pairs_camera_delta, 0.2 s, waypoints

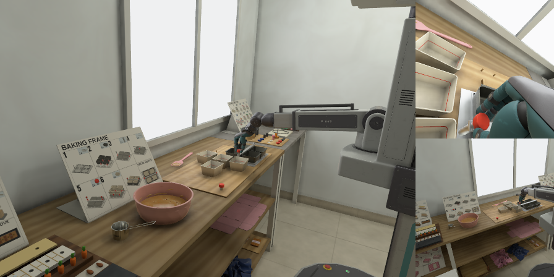R 184 68 1676, -5 97 25, -57 -23 79, 17, tips 13 31 122, 24 63 123, 6 63 122, -8 28 65, -17 30 57. Base. Camera 570, 4 -97 -25

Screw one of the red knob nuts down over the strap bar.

rotation rx=-0.6 ry=+12.9 rz=+3.1 grip=-14 thumb thumb_x=+5 thumb_y=+28 thumb_z=-12 index index_x=-3 index_y=-16 index_z=-5 middle middle_x=-1 middle_y=-13 middle_z=-6 ring ring_x=+0 ring_y=+0 ring_z=-1 little little_x=+0 little_y=+0 little_z=+1 | base forward=+0 left=-1 turn_left=+0.0
